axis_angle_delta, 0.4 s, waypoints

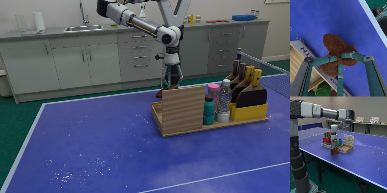R 455 -158 86, 0 0 -100, -39 92 0, 13, tips 0 -8 198, 16 4 198, -8 11 198. Base. Camera 1500 -492 576, -88 16 -44, 19 98 -4

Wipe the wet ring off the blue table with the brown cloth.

position: 0.0 -0.1 -4.0; rotation: -0.01 0.00 -1.00 2.2; gripper: 0.0; thumb: 0.0 1.8 -0.7; index: -2.4 -0.9 -0.9; middle: 1.7 -1.7 -0.9
